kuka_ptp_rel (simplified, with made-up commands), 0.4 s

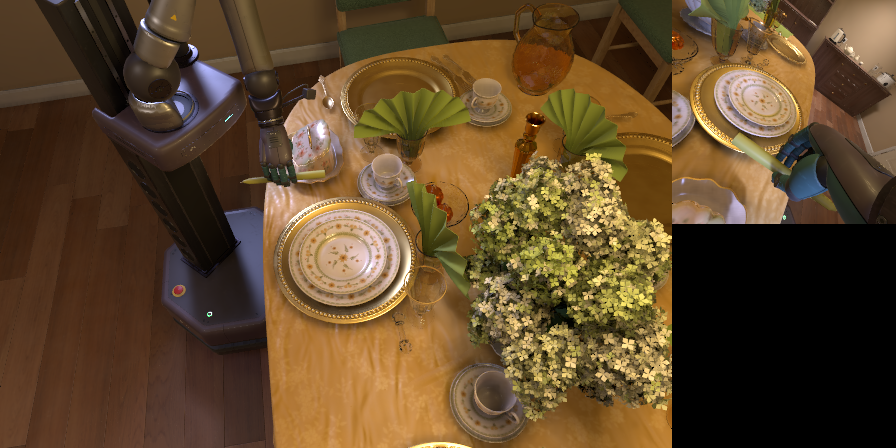R joints -66 37 -20 141 98 -26 -2, 315 103 112, 5 5 -100, 69 -72 0, 13, tips 16 32 124, 22 61 126, 4 61 125, -12 58 122, -28 58 109. Torso joints 726. Camera 940 -433 1080, -38 41 -83, 80 60 -7

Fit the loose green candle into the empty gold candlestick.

PTP_REL {A1 1.58, A2 -12.14, A3 0.43, A4 0.31, A5 4.59, A6 -5.19, A7 -16.13}
GRIP(0.0)
